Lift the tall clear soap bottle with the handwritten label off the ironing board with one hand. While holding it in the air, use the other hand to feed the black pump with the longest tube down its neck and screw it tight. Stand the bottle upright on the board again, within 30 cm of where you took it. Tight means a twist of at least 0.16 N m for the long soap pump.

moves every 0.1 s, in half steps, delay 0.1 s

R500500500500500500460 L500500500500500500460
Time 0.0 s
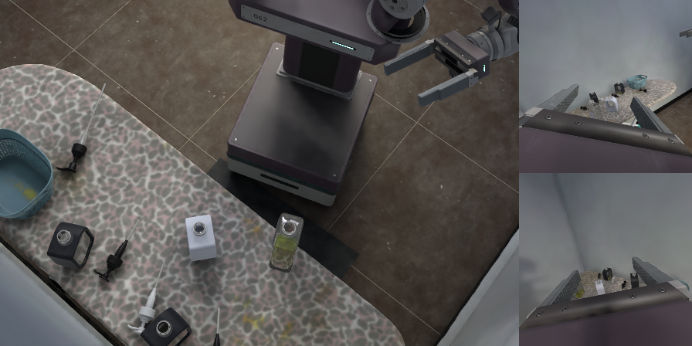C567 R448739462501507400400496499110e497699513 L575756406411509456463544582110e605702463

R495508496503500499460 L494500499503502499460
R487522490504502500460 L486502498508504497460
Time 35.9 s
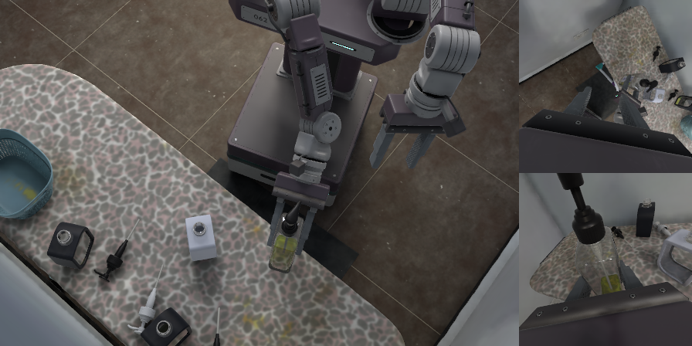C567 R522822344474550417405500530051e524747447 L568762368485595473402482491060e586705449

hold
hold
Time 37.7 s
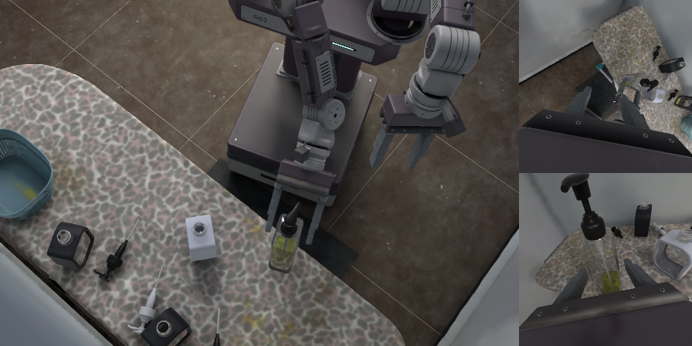C567 R525817352474550417404500529078e525741450 L568762368485595473402482491060e586705449

R518458563
R513468550
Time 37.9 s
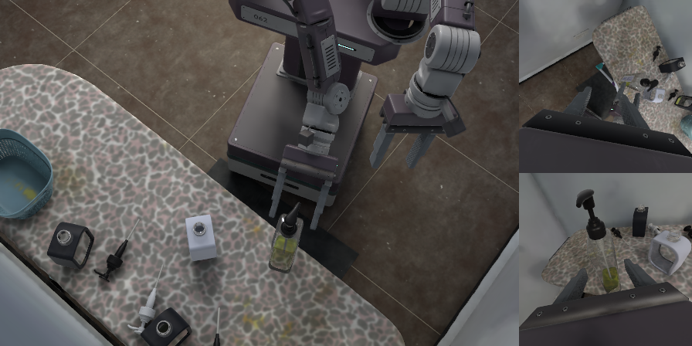C567 R527813358475550417404500529078e526735454 L568762368485595473402482491060e586705449

R507478534
R503488517
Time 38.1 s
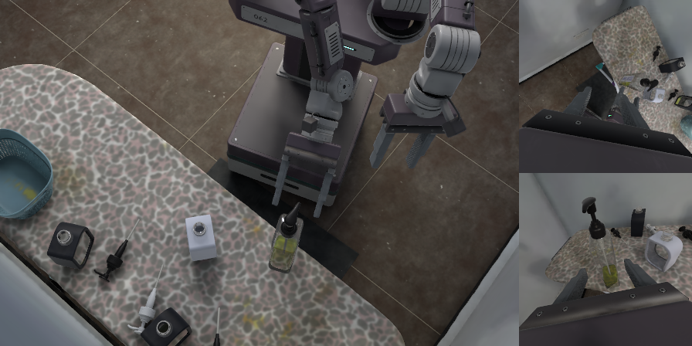C567 R528810363475550417404500529078e527730458 L568762368485595473402482491060e586705449

hold
hold
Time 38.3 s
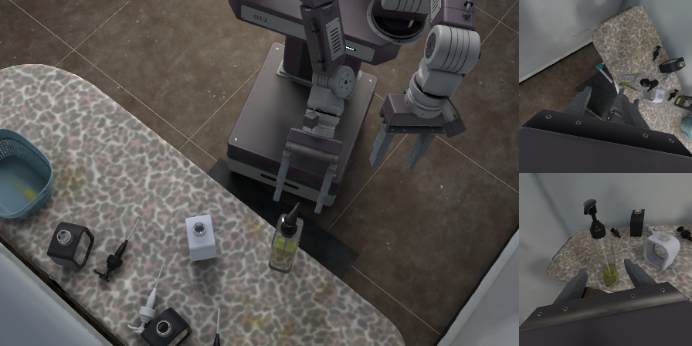C567 R529809364474550417404500530078e527728459 L568762368485595473402482491060e586705449

hold
hold
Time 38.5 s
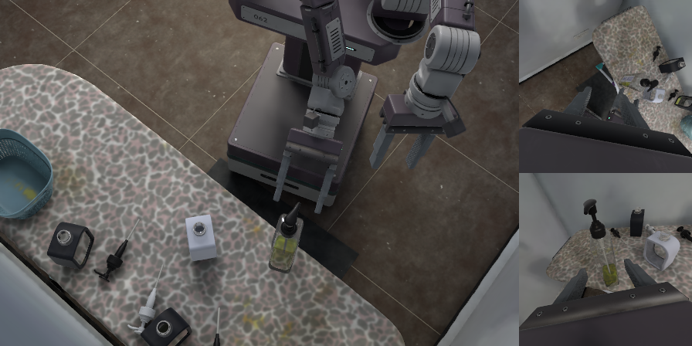C567 R529809364474550417404500530078e527728459 L568762367485595473402482491060e586705449

hold
hold
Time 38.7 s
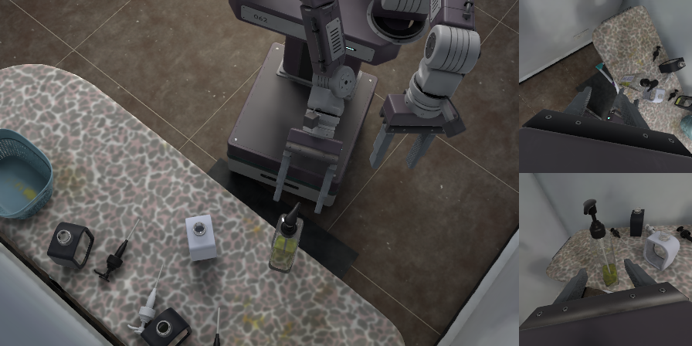C567 R529809364474550417405500530078e527728459 L568762368485595473402482491060e586705449

hold
hold
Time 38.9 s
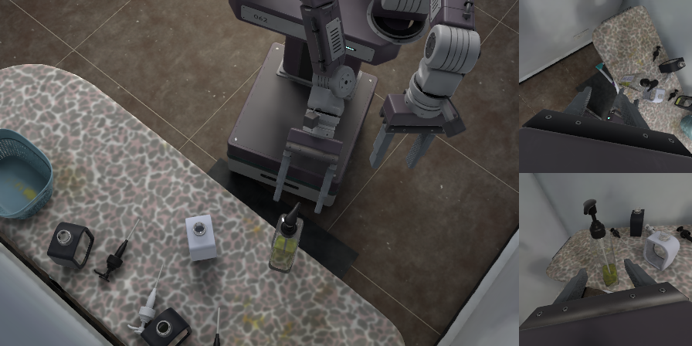C567 R529809364474550417405500530078e527728459 L568762368485595473402482491060e586705449

hold
hold
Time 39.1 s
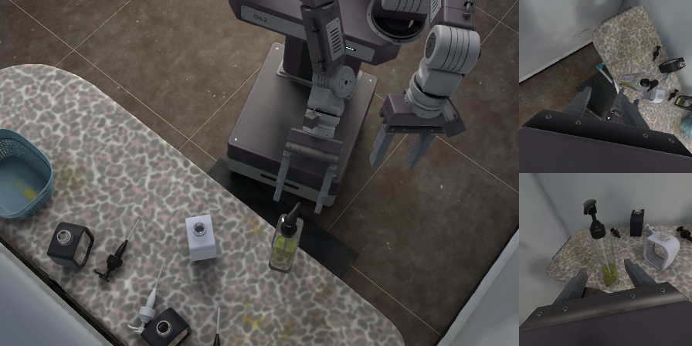C567 R529809364474550417405500530078e527728459 L568762368485595473402482491060e586705449

hold
hold
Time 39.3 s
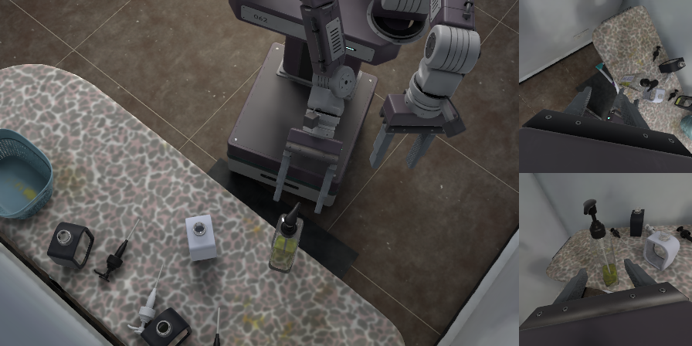C567 R529809364474550417405500530078e527728459 L568762368485595473402482491060e586705449

hold
hold
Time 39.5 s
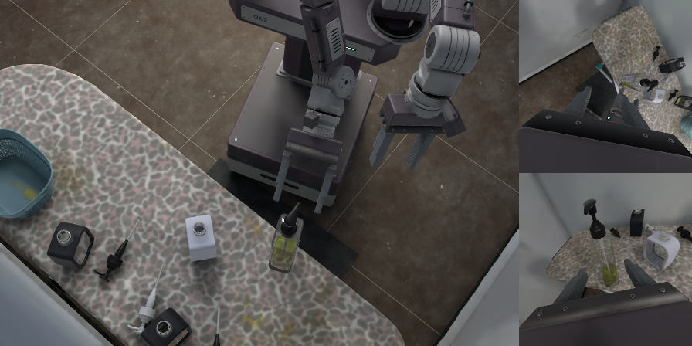C567 R529809364474550417405500530078e527728459 L568762368485595473402482491060e586705449

hold
hold
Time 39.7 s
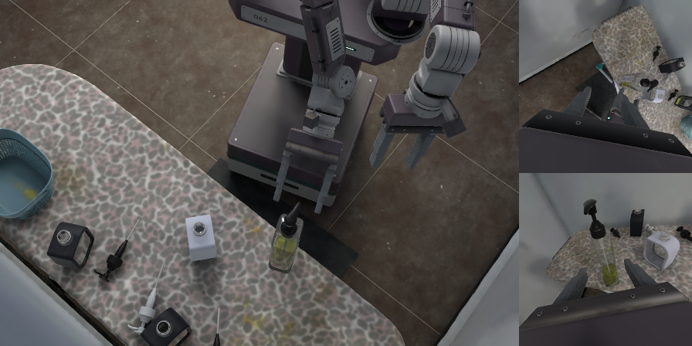C567 R529809364474550417405500530078e527728459 L568762368485595473402482491060e586705449

done
